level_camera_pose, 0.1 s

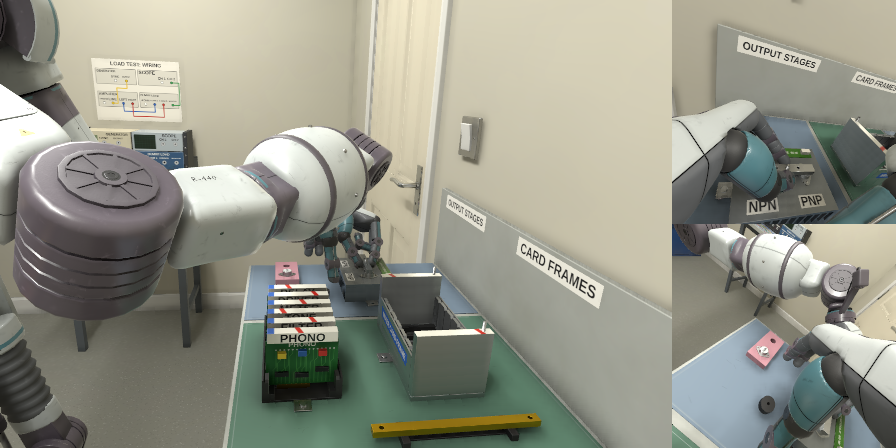R -13 323 825, -1 100 0, -31 0 95, 119, tips 22 -14 152, 34 129 153, 9 130 154. L 79 346 897, 15 67 -73, -98 -1 -20, 0, tips 22 -42 153, 25 -70 155, 8 -56 78. Base. Camera 407, 1 28 96, 100 -4 0
R497581456499600500469500595119t500500500i500500500m500500500 L520587474515567427402499480000t500500500i500500500m500500500 B500500500

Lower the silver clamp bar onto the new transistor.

R497584456499600500469500595111t499509501i500492501m500496500 Lt501496499i501505499
